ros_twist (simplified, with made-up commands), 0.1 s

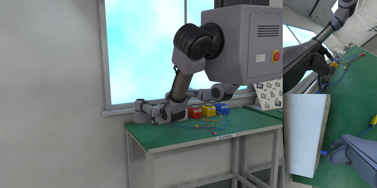R 667 -155 48, 57 68 -46, -24 -39 -89, 0, tips 23 53 118, 22 67 124, 5 36 72, -11 32 67, -26 32 62. L 507 -82 113, 5 -79 -62, 11 62 -78, 9, tips 15 -29 124, 22 -63 126, 5 -43 74, -11 -40 66, -27 -38 60. Base. Camera -584 823 555, 83 -52 -21, -54 -84 -4

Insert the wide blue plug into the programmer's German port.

right_twist: {linear: {x: 0.000, y: 0.000, z: 0.000}, angular: {x: 0.00, y: 0.00, z: 0.00}}
right_gripper: {position: 0.000}
right_thumb: {thumb_x: 0.000, thumb_y: 0.000, thumb_z: 0.000}
right_index: {index_x: 0.000, index_y: 0.000, index_z: 0.000}
right_middle: {middle_x: 0.000, middle_y: 0.000, middle_z: 0.000}
right_ring: {ring_x: 0.000, ring_y: 0.000, ring_z: 0.000}
right_little: {little_x: 0.000, little_y: 0.000, little_z: 0.000}
left_twist: {linear: {x: 0.000, y: 0.000, z: 0.000}, angular: {x: 0.00, y: 0.00, z: 0.00}}
left_gripper: {position: 0.009}
left_thumb: {thumb_x: 0.000, thumb_y: 0.000, thumb_z: 0.000}
left_index: {index_x: 0.000, index_y: 0.000, index_z: 0.000}
left_middle: {middle_x: 0.000, middle_y: 0.000, middle_z: 0.000}
left_ring: {ring_x: 0.000, ring_y: 0.000, ring_z: 0.000}
left_little: {little_x: 0.000, little_y: 0.000, little_z: 0.000}
cmd_vel: {linear: {x: 0.000, y: 0.000}, angular: {z: 0.00}}
